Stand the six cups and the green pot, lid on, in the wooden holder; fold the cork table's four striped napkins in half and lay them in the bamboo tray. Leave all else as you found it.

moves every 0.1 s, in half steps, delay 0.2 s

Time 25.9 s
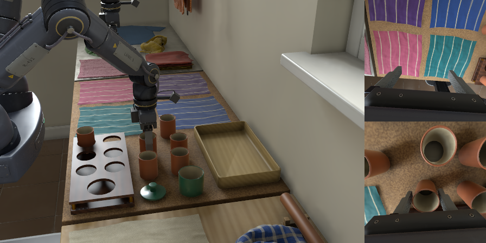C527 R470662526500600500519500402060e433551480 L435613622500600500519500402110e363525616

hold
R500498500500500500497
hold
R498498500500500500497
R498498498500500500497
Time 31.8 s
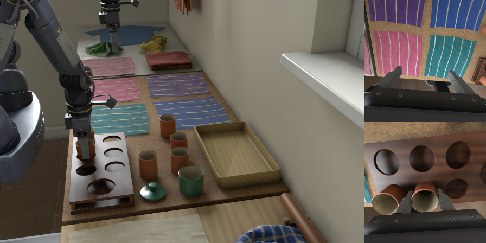C527 R427658510500600500519500402054e413532472 L435613622500600500519500402110e363525616

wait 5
R498500500500500500511
hold
hold
hold
hold
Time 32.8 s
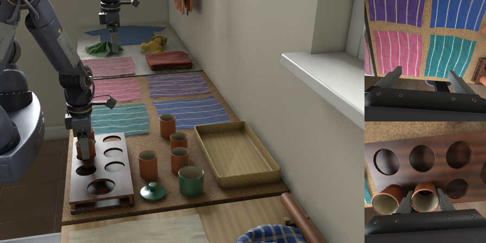C527 R426658510500600500519500402059e413532473 L435613622500600500519500402110e363525616

hold
R498486498
R498472498
R498454498
R500446498
R508444496
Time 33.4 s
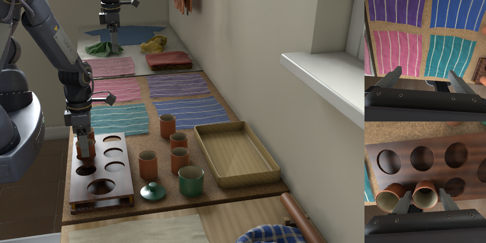C527 R426655510500600500519500402065e410531471 L435613622500600500519500402110e363525616

R518448495
R534466492
R551486487500500498503
R559498483
R559500483500500500504
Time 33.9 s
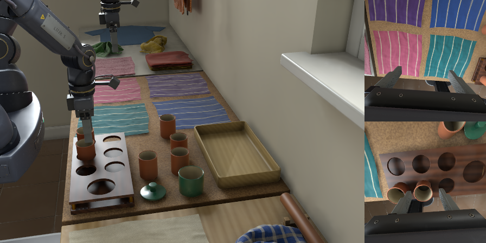C527 R432643509500600500519500402065e401527465 L435613622500600500519500402110e363525616

R557500483
R557500483500500500505
R559500483
R557502485
R557502485
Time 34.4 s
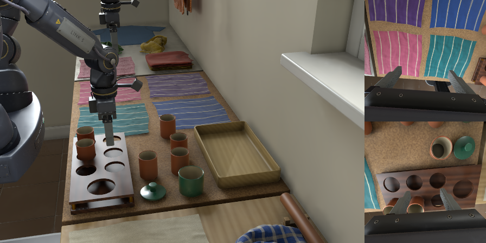C527 R447643504500600500519500402070e406530463 L435613622500600500519500402110e363525616

R557500485500500498503
R557500483
R557502483
R555508485
R551516487
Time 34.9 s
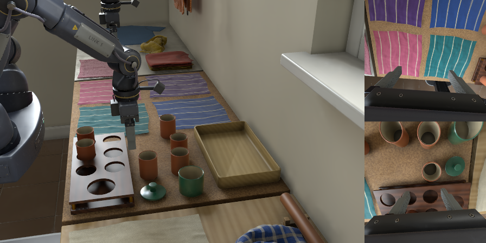C527 R463644500500600500519500402073e413535463 L435613622500600500519500402110e363525616

R537534490
R518550495e538532500
R506558498
R502558500
R500548500
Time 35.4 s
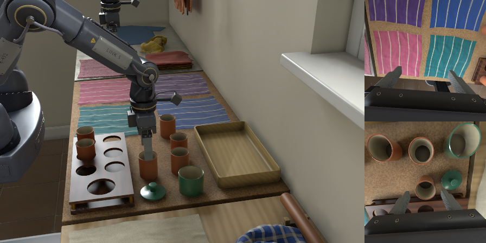C527 R472652497500600500519500402073e422542463 L435613622500600500519500402110e363525616

R498534500
R498516500
hold
R498498500
hold
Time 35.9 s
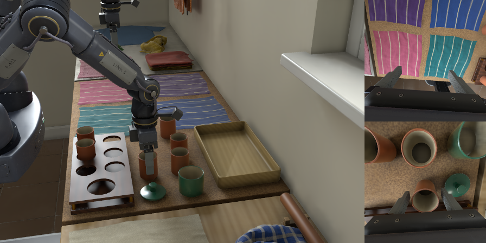C527 R472662497500600500519500402073e428547464 L435613622500600500519500402110e363525616

R498498500500500500497
hold
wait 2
R498498498500500500497
R498498498500500500497
R498498500500500500497
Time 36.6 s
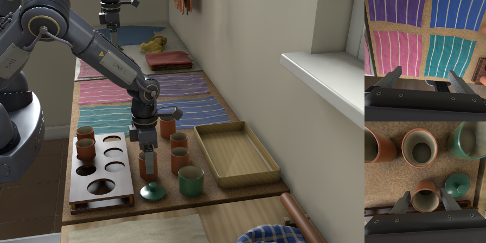C527 R472661497500600500519500402069e428547464 L435613622500600500519500402110e363525616

R498500500500500500497
R498500500500500500497
R498498500500500500497
R498498500500500500497
R500498500500500500497
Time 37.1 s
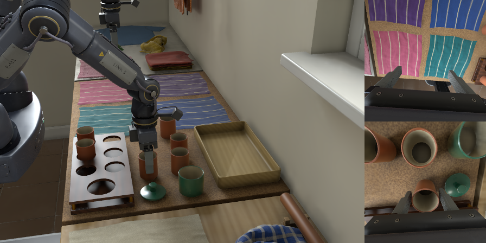C527 R472661497500600500519500402061e428547464 L435613622500600500519500402110e363525616

R500500500500500500497
R498498500500500500497
R498498500500500498497
R498498500500500498497
R498500500500500500497
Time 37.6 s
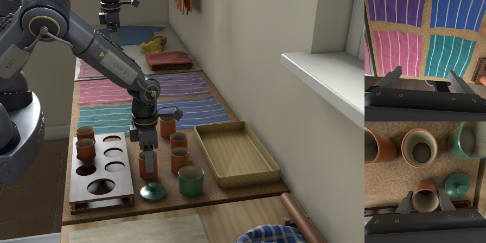C527 R472661497500600500519500402054e428547464 L435613622500600500519500402110e363525616

R498500498500500500497
R498500498500500500497
R498500500500500500497
R498500500500500500497
hold
R498500500500500500497
R498498500
R498488500
R498476500
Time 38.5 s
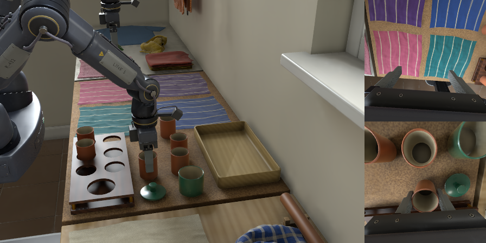C527 R472661497500600500519500402053e428547464 L435613622500600500519500402110e363525616

R498458500
R498448500
R498444498
R494444498
R482450497500500502500
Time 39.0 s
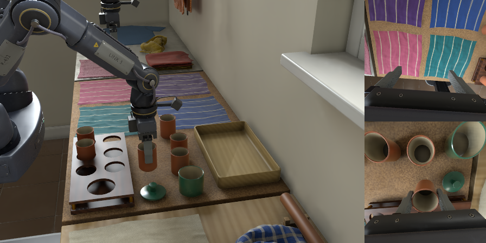C527 R472653498501600500519500402053e424543464 L435613622500600500519500402110e363525616

R468460494
R454476492
R446488491
R444498491
R444500489
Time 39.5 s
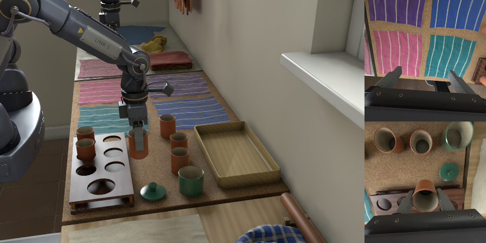C527 R465643496500600500519500402053e415537462 L435613622500600500519500402110e363525616

R444500489
R444498489
R442498491
R442498491
R442498491
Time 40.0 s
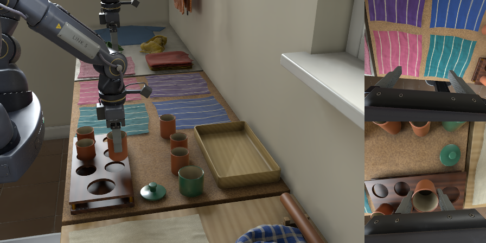C527 R451643494500600500519500402053e406531460 L435613622500600500519500402110e363525616

R444498489
R444498489
R444502491
R450514494
R458526494
